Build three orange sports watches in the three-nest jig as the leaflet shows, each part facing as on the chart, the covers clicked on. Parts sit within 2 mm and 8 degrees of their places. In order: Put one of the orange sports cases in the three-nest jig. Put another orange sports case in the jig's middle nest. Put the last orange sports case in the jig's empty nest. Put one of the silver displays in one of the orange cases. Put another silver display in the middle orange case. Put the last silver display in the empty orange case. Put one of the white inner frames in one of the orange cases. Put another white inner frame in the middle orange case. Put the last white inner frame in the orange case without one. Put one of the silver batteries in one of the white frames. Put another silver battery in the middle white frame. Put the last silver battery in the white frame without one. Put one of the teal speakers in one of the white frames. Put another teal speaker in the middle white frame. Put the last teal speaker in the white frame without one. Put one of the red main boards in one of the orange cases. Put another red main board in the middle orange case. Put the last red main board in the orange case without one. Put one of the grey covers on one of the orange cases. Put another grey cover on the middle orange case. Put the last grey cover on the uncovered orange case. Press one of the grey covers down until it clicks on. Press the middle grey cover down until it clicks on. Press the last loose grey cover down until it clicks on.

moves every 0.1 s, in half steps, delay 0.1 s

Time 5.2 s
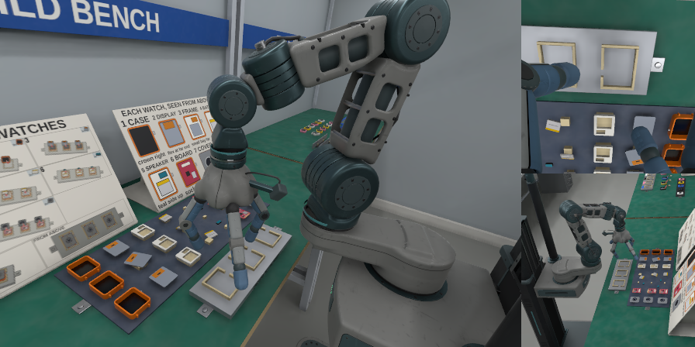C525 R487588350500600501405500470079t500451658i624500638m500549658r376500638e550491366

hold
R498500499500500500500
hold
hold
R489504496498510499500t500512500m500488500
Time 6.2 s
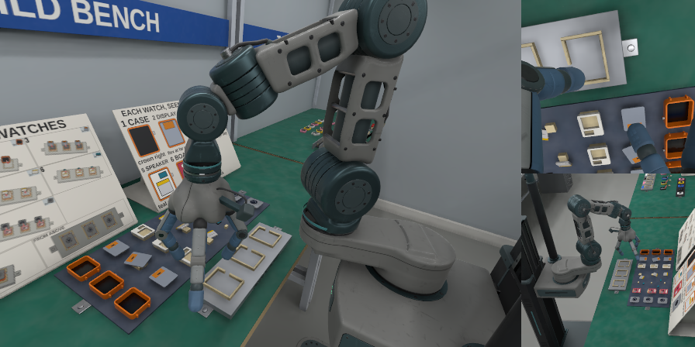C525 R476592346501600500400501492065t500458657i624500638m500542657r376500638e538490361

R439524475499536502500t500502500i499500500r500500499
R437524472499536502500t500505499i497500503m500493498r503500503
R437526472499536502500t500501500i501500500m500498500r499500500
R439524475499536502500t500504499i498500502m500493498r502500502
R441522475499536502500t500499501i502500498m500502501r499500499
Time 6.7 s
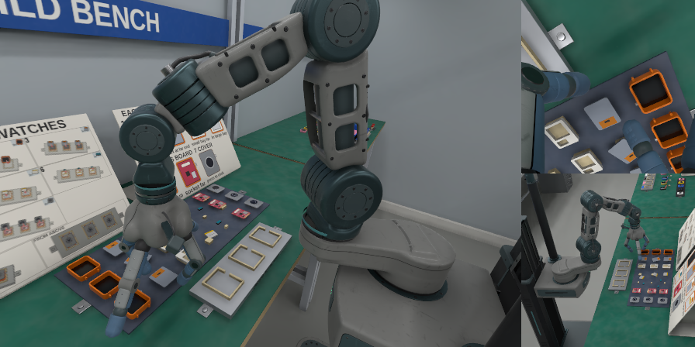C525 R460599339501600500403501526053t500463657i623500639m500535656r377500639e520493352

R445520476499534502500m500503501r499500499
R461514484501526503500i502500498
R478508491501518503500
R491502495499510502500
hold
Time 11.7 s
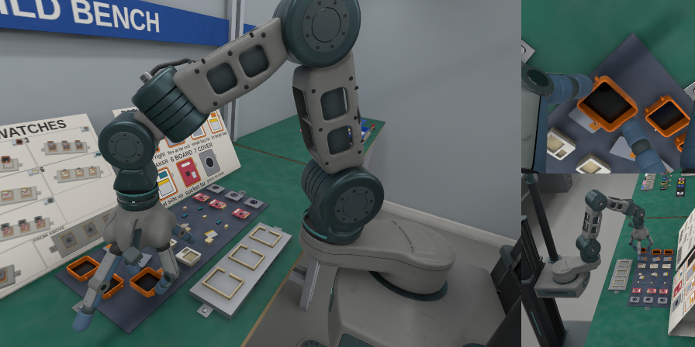C525 R456600340499600500412499548048t500467658i614500646m500533658r383500645e513495350

R580498571
R582500572
R582500572
R582500572
R577500568
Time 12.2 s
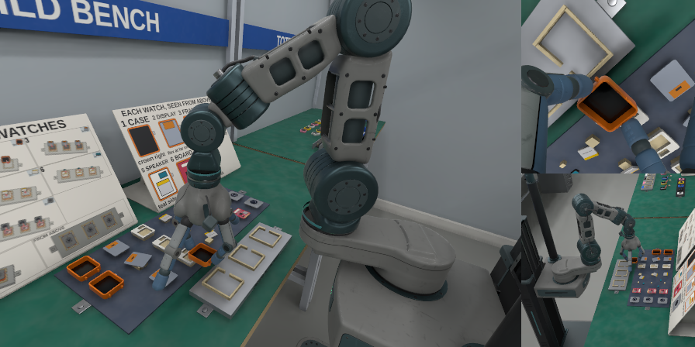C525 R478600359499600500412499548048t500467658i614500647m500533658r383500644e534490360

R560500555e556500555
R544500539e538500573
R536500532e530500566
R535500530e529500553
R540500533e534500551
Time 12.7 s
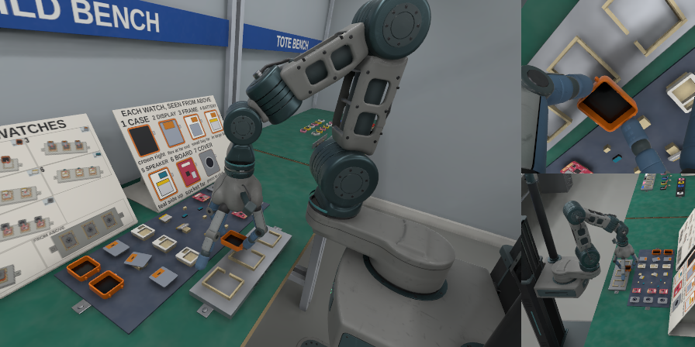C525 R493600372499600500412499548048t500467658i614500647m500533658r383500644e550490377

R557504551e550500560
R569508561e561500561
R564512556e552500548
R548514542e537500530
R530512526e520500517
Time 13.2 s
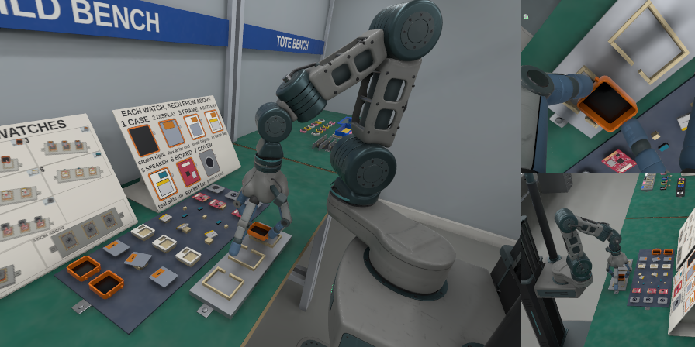C525 R507602384499600500412499548048t500467658i614500647m500533658r383500644e561490389

R517506514
hold
hold
R500506500
R500510500
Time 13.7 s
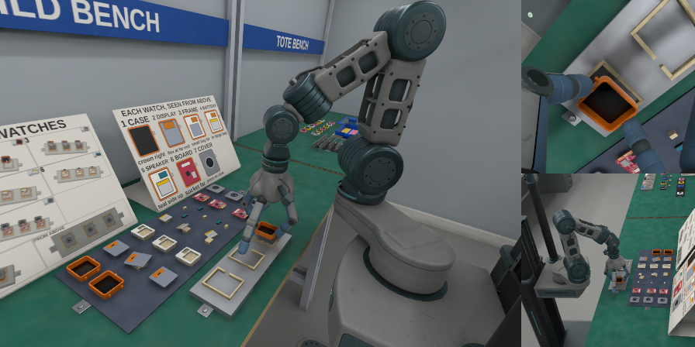C525 R510604387500600500412500548048t500467658i614500647m500533658r383500644e564490391

R498512499
R498512499
R500510500
R502508501
R500506500
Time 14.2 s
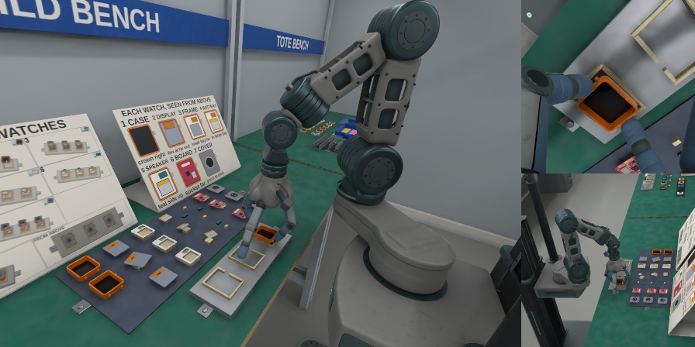C525 R510606387500600500412500548048t500467658i614500647m500533658r383500644e561490390

hold
R500500500
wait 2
Rt500502499m500498499
Rt500499500m500499500
Rt500498500m500502500
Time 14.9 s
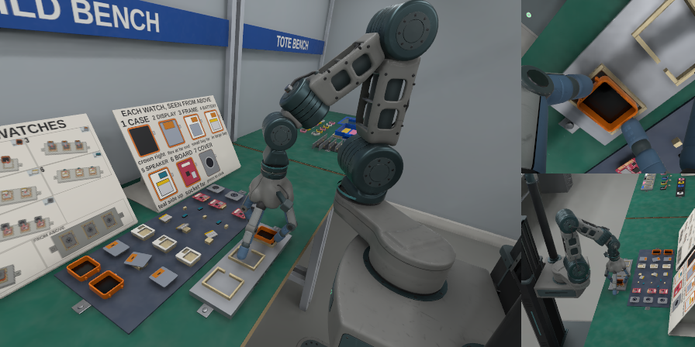C525 R510607387500600500412500548048t500467657i614500647m500534658r383500644e561490390

Rt500496500m500504500
hold
Ri502500499m500503500r499500499
Ri506500495r496500497
Ri507500494r495500495
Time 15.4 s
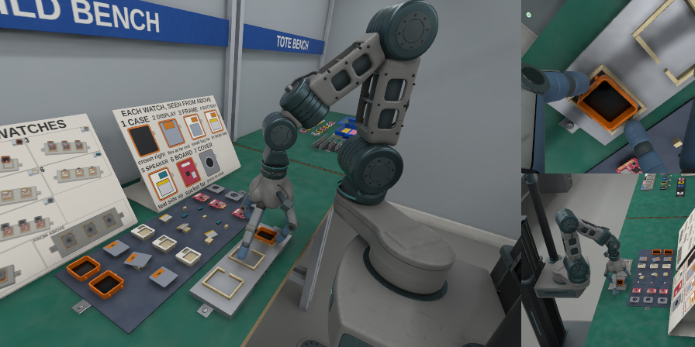C525 R510607387500600500412500548056t500462657i616500645m500538658r382500643e561490390

R500492500i506500494r495500495
R498480499i505500496e516502509
R484472491r498500498e510502509
R461470477i502500498
R432476462r499500499
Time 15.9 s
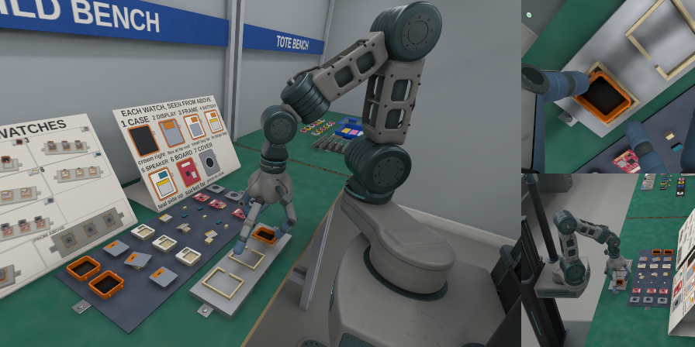C525 R506602385500600500412500548057t500462657i623500639m500538658r377500639e561491391

R411488449
R404496445
R400500444
R402500444
R402500444
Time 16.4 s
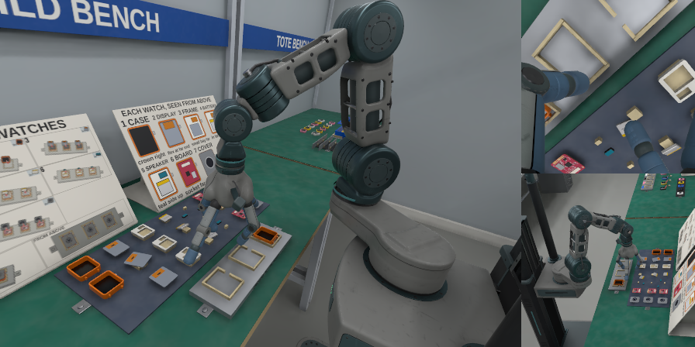C525 R481600371501600500412500548057t500462657i624500638m500538658r376500638e539494384

R402500444
R400500444
R402500444e422534463
R402500444
R402502444
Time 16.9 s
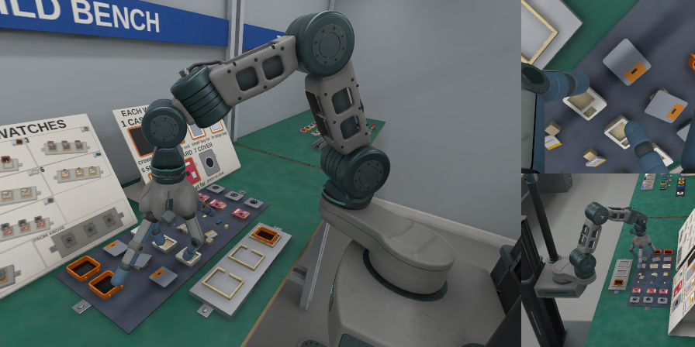C525 R458600357501600500412501548057t500462657i624500638m500538658r376500638e521499376

R402506444
R413512450
R431516460
R450516472
R471512485
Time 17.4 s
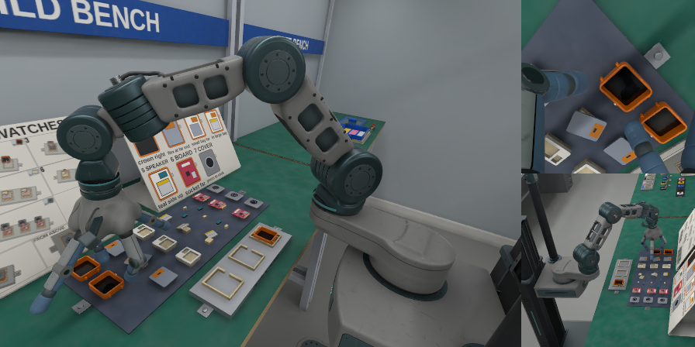C525 R436603345501600500412501548057t500462657i624500638m500538658r376500638e501510364

R487506494
R496502499
hold
hold
R499508497
R497518495
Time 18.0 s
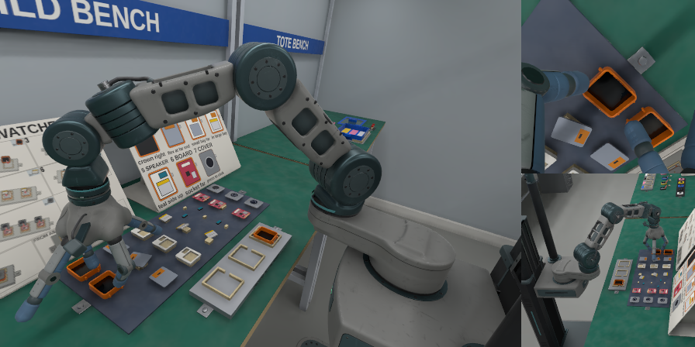C525 R433604343500600500412500548057t500462657i624500638m500538658r376500638e497513362

R499522496
R500520500
R500516500
R500512500
hold
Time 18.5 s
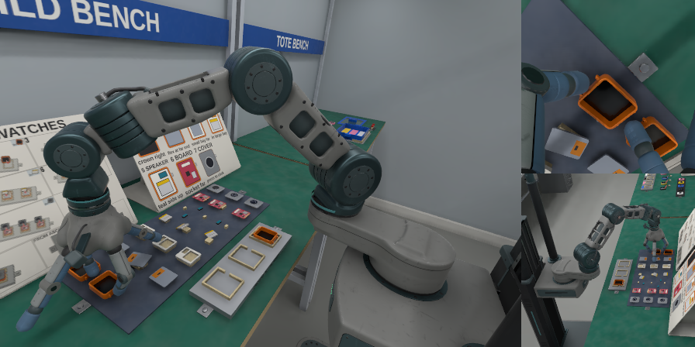C525 R432609343500600500412500548057t500462657i624500638m500538658r376500638e496515362

hold
hold
Rt500505500m500495500
hold
Rt500505500m500495500
Rt500505500m500494500
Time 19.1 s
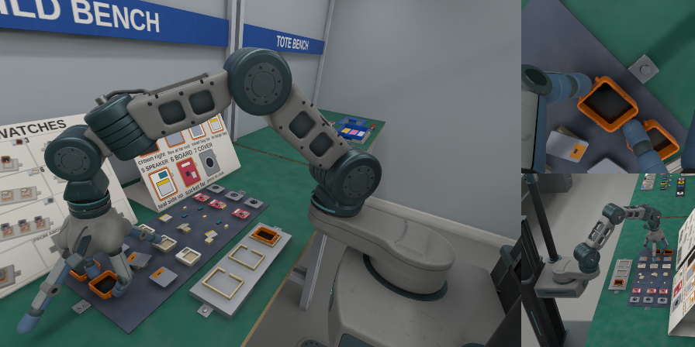C525 R433610343500600500412500548050t500466657i624500638m500535658r376500638e496515362

Rt500502499i499500501m500495498r502500502
Ri497500502r505500504
Ri496500503r505500504
Ri495500504m500497499r505500504
R500494500t500503499i495500504r505500504
R500486500
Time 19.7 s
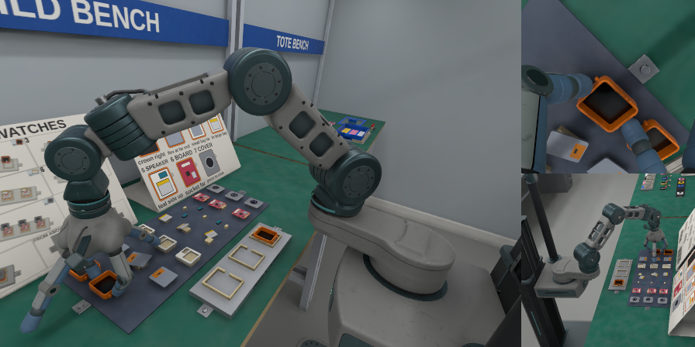C525 R433610343500600500412500548048t500466657i620500642m500533657r381500642e496515362

R507472504i496500503r504500503
R522458509
R547458519
R577470528
R597484537
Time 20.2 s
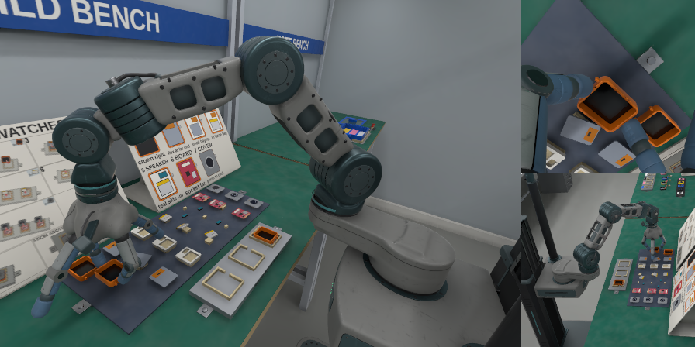C525 R437602344499600500412499548048t500467657i615500645m500534657r386500646e502509364

R605494539
R605500539
R605500539
R605500539
R603500539
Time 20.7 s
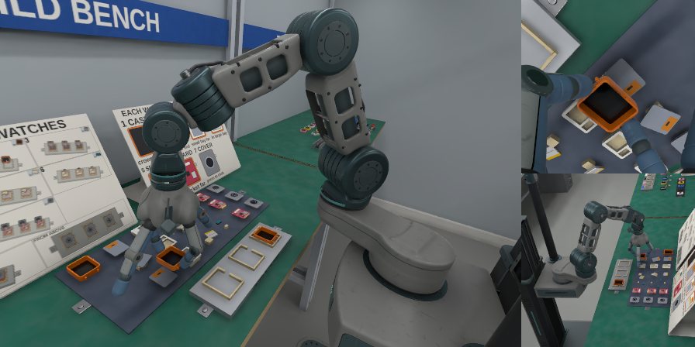C525 R464600354499600500412499548048t500467657i615500646m500534657r386500646e523498374

R603502539
R603504539
R594508536
R577514528
R555514519
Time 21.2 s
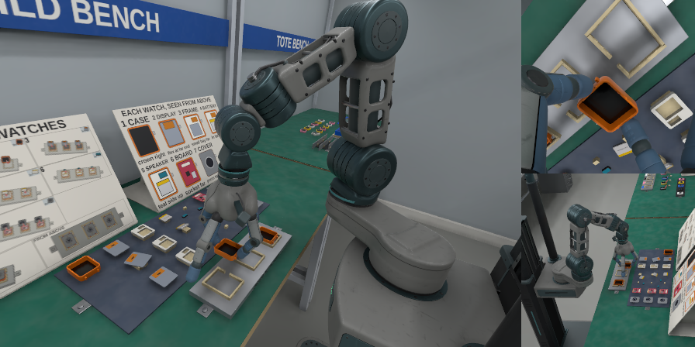C525 R491601364499600500412499548048t500467657i615500646m500534657r386500646e545492384

R530510511
R515506507
hold
hold
hold
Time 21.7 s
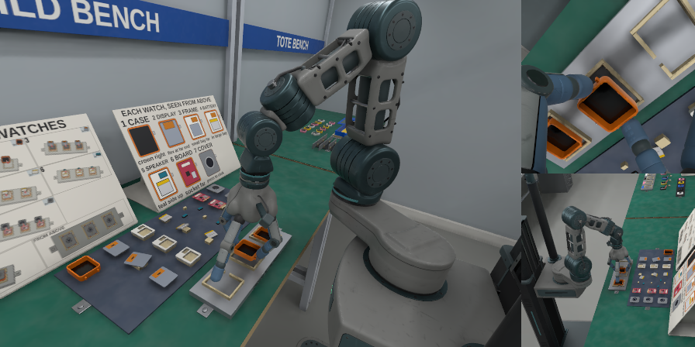C525 R499603367500600500412500548048t500467657i614500646m500534657r386500646e551491386

R500504500
R500508500
R500512500
R500512500
R500510500
R500508500
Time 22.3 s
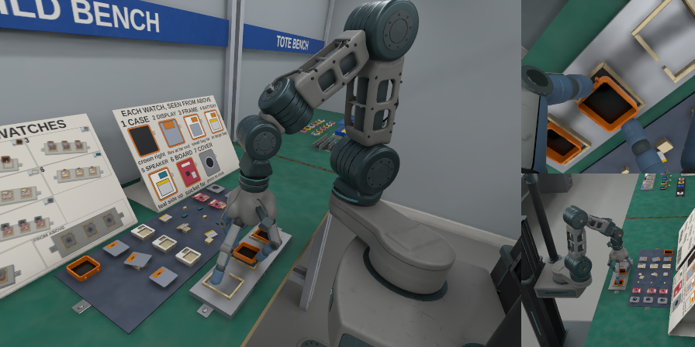C525 R499606367500600500412500548048t500467657i614500646m500534657r386500646e549491385

R500506500
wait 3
Rt500501500m500498500
Rt500501500m500499500
Rt500498500m500502500
Rt500496500m500504500
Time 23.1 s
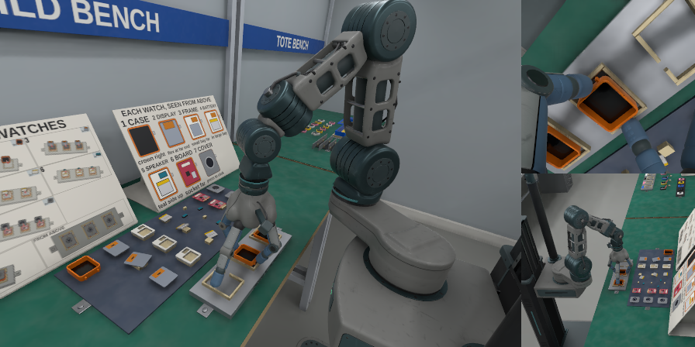C525 R499607367500600500412500548049t500466657i614500646m500534658r386500646e548492385

hold
Rt500498500i503500498r497500498
Ri506500495r493500495
Ri507500494r492500494
R500492500i506500495r494500495
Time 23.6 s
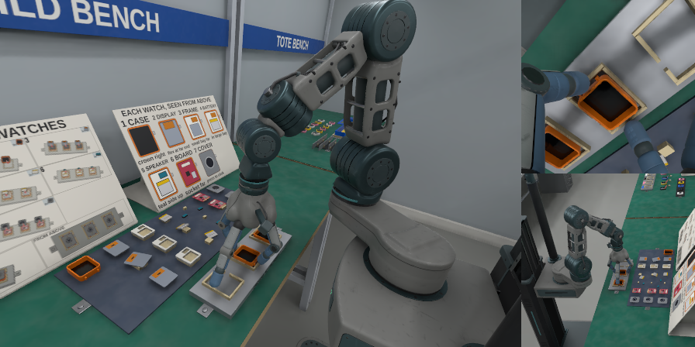C525 R499607367500600500412500548056t500463657i618500643m500538658r381500643e548492385

R498480499i504500497r496500497
R482470497
R454470492i501500499
R425476485r499500499
R407488481e431516478
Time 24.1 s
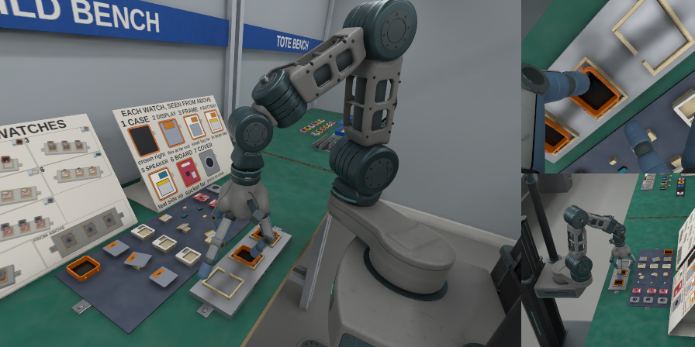C525 R490600366500600500412500548056t500463657i623500638m500538658r377500639e545492384

R399496481e419524477
R397500482e417528476
R395502482
R395502480
R397500480
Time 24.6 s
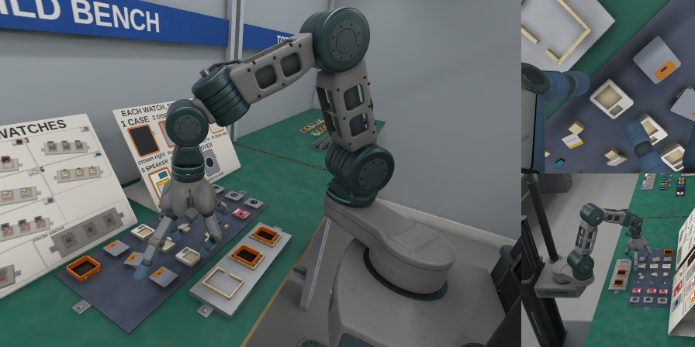C525 R466600361501600500412501548056t500463657i624500638m500538658r376500638e527497379

R397500482
R395500482
R395500480
R395502480
R397506480
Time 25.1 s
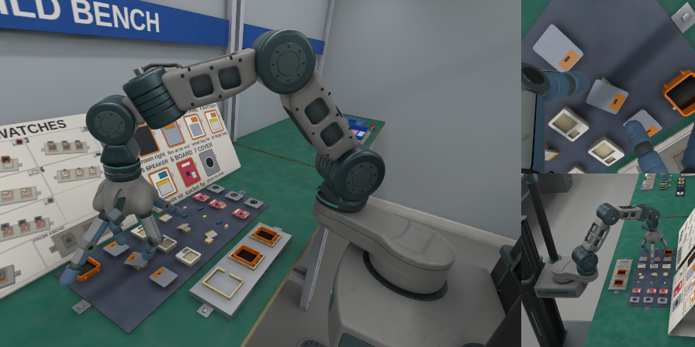C525 R438600356501600500412501548056t500463657i624500638m500538658r376500638e506507371

R405512483
R423518484
R445518489
R466512494
R484506497
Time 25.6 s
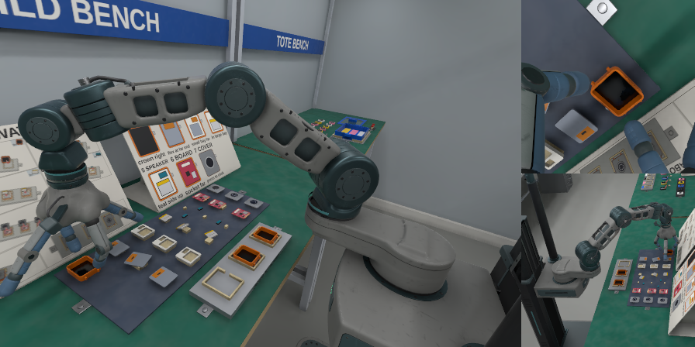C525 R417604352501600500412501548056t500463657i624500638m500538658r376500638e486522364

hold
hold
hold
R499508497
R497518495
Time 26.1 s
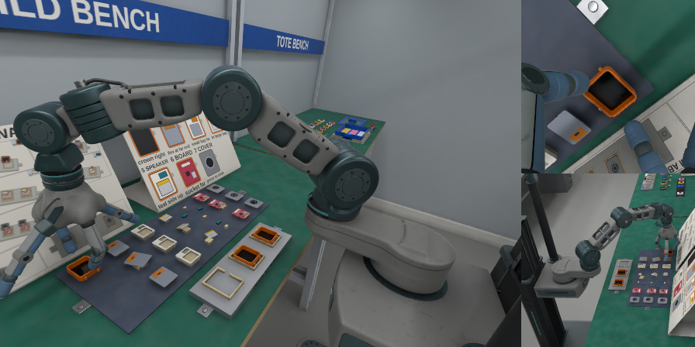C525 R417604352500600500412500548056t500463657i624500638m500538658r376500638e486522363

R497522495
R498520499
R500516500
R502512501
hold
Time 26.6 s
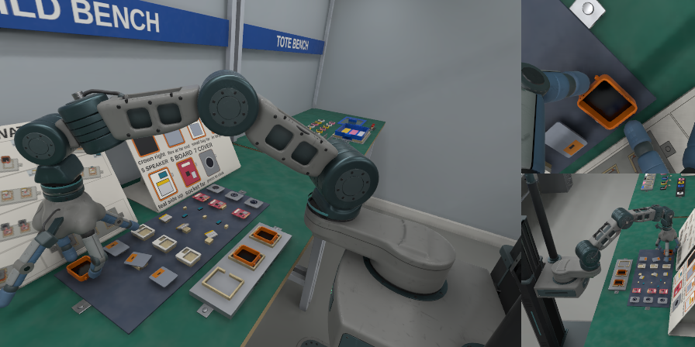C525 R416609352500600500412500548056t500463657i624500638m500538658r376500638e485525363

hold
hold
Rt500505500m500494499
hold
Rt500505500m500494500
Rt500501500m500499500
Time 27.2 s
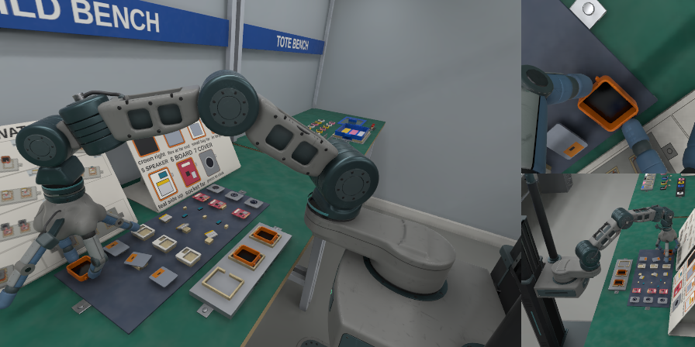C525 R416609352500600500412500548048t500467658i624500638m500534658r376500638e485525363

Rt500502499i497500502m500496499r501500501
Ri495500504r503500503
Rt500503499m500495498r504500503
Rr504500503
R500496500i498500502r503500503
R500486500i498500502r505500504
R506472500i497500503m500496499r505500504
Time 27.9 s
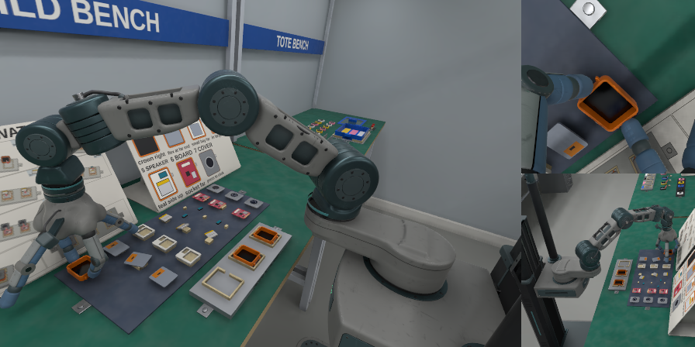C525 R416608352500600500412500548047t500467657i618500643m500533657r382500643e485524363

R521458498i496500503r502500502
R551458497i496500503r502500501
R585470497e570444524
R606484496
R613492495
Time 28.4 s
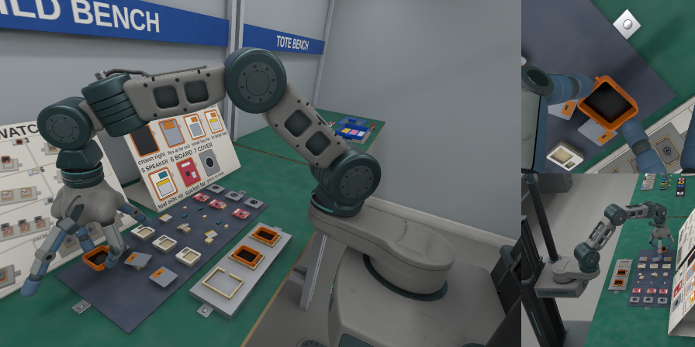C525 R429600351499600500412499548048t500467657i614500646m500533657r386500646e495515365

R613498493
R613500493
R614500496
R615500494
R613502493
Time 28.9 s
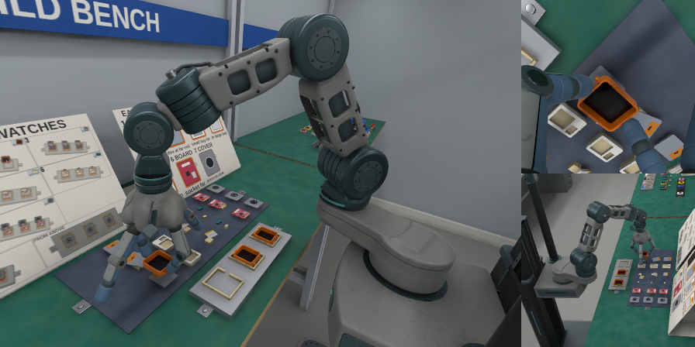C525 R459600349499600500412499548048t500467657i614500646m500533657r386500646e517501371

R613504493
R602510494
R583514497
R558514497
R534510498
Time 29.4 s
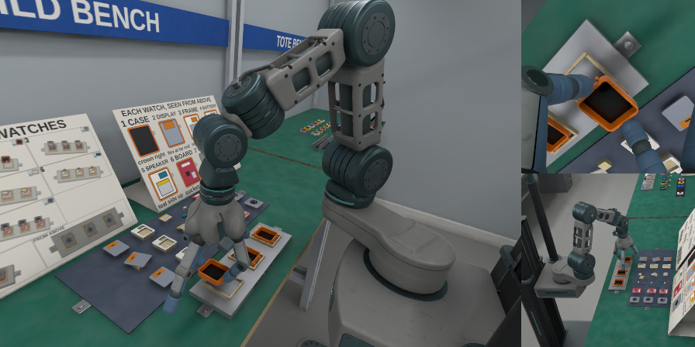C525 R485602348499600500412499548048t500467657i614500646m500533657r386500646e535494375

R515506498
hold
hold
R500500500
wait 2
R500504500
R500508500
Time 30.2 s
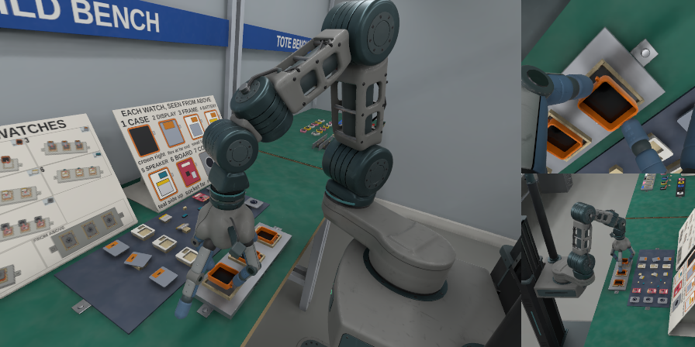C525 R488603348500600500412500548048t500467657i614500646m500533657r386500646e537494376

R500512500
R500512500
R500510500
R500508500
R500506500
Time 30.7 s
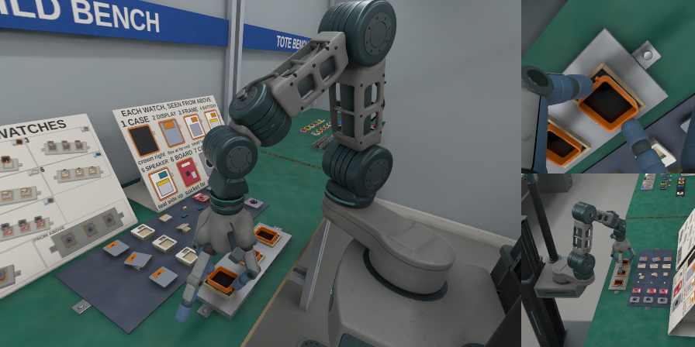C525 R488606348500600500412500548048t500467657i614500646m500533657r386500646e536494375

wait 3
Rt500502500m500498500
Rt500501500m500501500
Rt500498500m500502500
Rt500497500m500502500
hold
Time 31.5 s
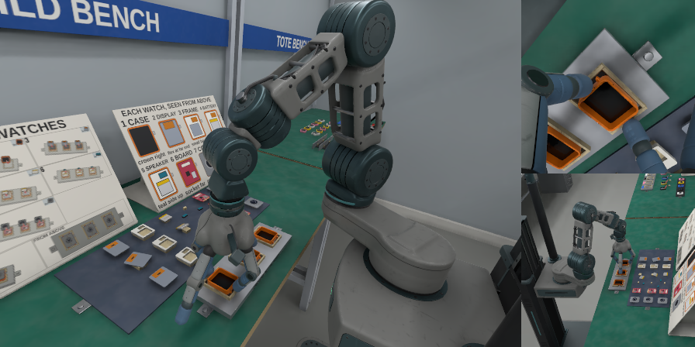C525 R488607348500600500412500548051t500466657i614500646m500535658r386500646e535494375

Rt500498500i504500497m500501500r496500497
R500494500i507500495r493500495
R499484502i508500494r493500494
R497478501i506500495r494500495
R496478501
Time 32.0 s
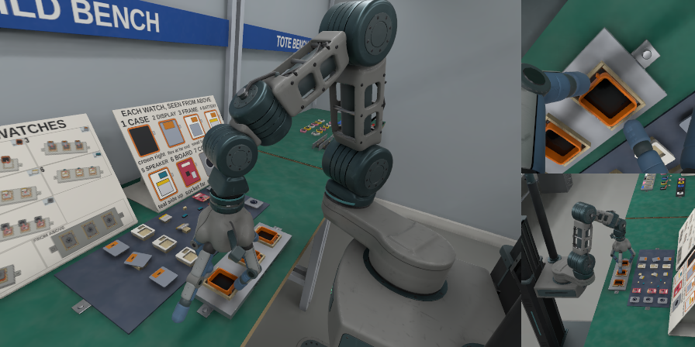C525 R488605348500600500412500548054t500463658i621500641m500536658r380500641e536494375

R487480500i502500498
R483486501r499500499
R485492502i501500499
R491496501i501500499
hold
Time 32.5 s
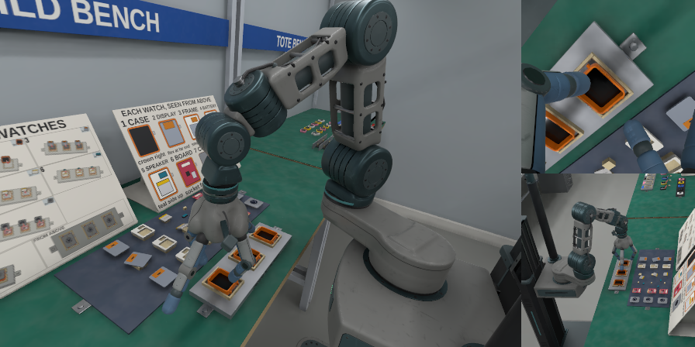C525 R485601348500600500412500548054t500463658i623500639m500536658r377500638e537494376

hold
R487500500t500505500m500494500
R470498501497500501500
R451498503495500503500t500505500m500494500
R439500506494500505500t500501500m500498500
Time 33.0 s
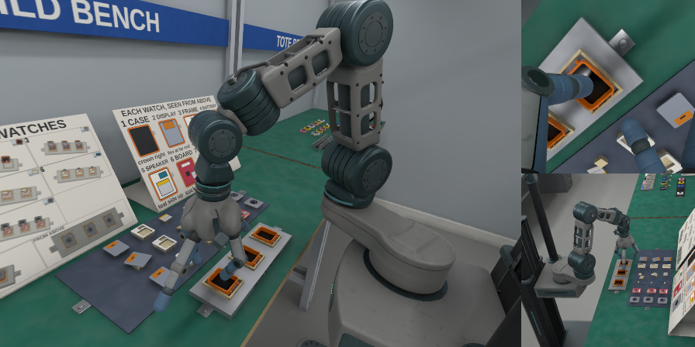C525 R480601348499600499412500548045t500468658i624500638m500532658r376500638e535494376

R433500506494500505500t500504499i499500501m500494498r501500501
R432502508492500504500t500503500i500500499m500498500r499500500
R432506508492500504500t500503499i499500500m500495498r501500501
R439510506494500505500t500499500i501500499m500501500r499500499
R457510503497500503500t500500501m500501501e474520502
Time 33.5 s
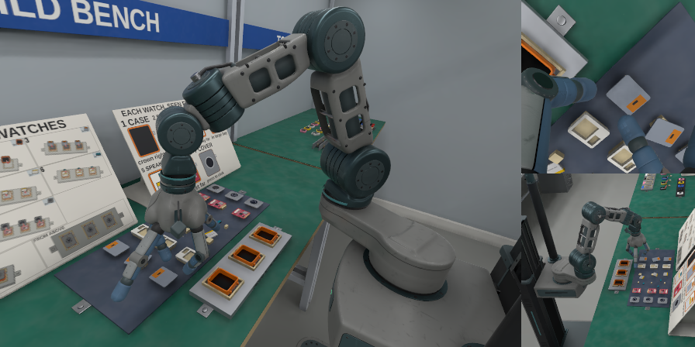C525 R461602350496600493412500548036t500471657i623500638m500526656r377500639e522499375

R476506503497502503500t500500501m500502501r499500499
R491502503
hold
hold
hold
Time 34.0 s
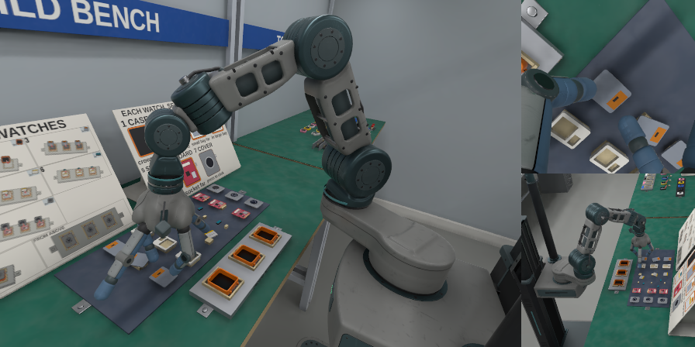C525 R458603350495599491413500549038t500471658i624500638m500528657r376500638e520501375

R499512497
R497524495
R497524495
R501516498
R500510500
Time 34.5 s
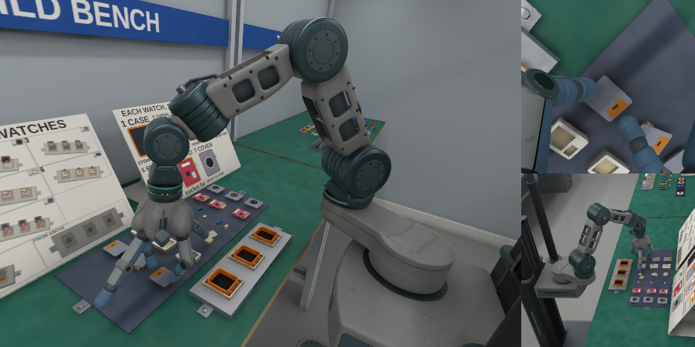C525 R458607350495599491413500549038t500471658i624500638m500528657r376500638e518502374

R500508500
R500506500
hold
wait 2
Rt500506500m500495500
hold
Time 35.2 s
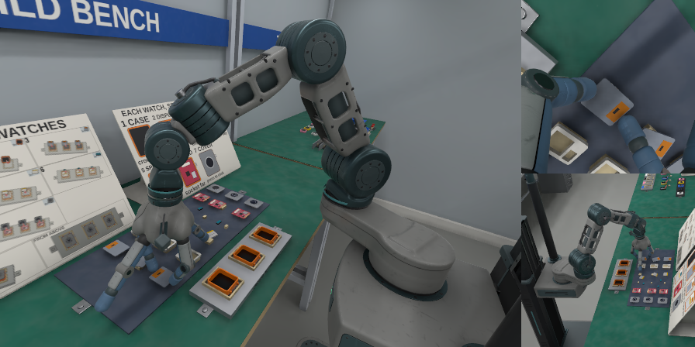C525 R458608350495599491413500549038t500471658i624500638m500528657r376500638e517502374

Rt500506500m500495500
Rt500506500m500495500
Rt500506500m500495500
Rt500506500m500500499
Rt500503498i499500501m500495498r501500501
